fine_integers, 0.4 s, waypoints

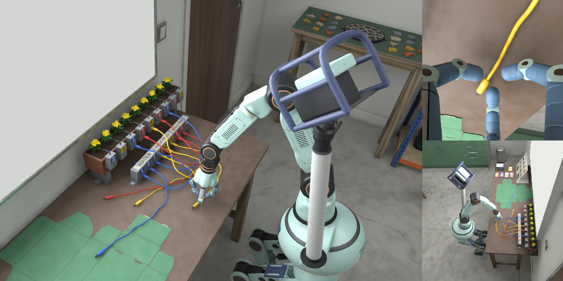R 353 131 19, 3 13 -99, -97 26 0, 27, tips 0 -22 132, 19 10 133, -18 11 132. Base. Camera -55 1090 1228, 29 -70 -65, -89 -44 8
35319,13120,1875,-18443,24067,1294,2668,0,-2150,13242,1861,1047,13277,-1817,1084,13236,0,0,0

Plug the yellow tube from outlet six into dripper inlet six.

34935,14947,1044,-18419,24075,1297,2729,0,-2144,13242,1849,1045,13283,-1840,1091,13245,23,-1,-1
